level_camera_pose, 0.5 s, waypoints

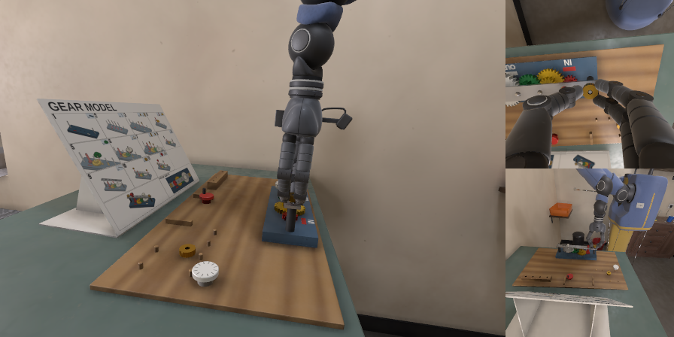R 91 154 466, -1 100 0, -27 0 -96, 17, tips 0 -23 177, 15 18 177, -15 17 178. Base. Camera 272, 1 24 97, 100 -6 0
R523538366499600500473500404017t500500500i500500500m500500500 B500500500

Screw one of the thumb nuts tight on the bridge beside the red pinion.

R523538366499600500405500469002t500508497i500497499m500496498 B500501500
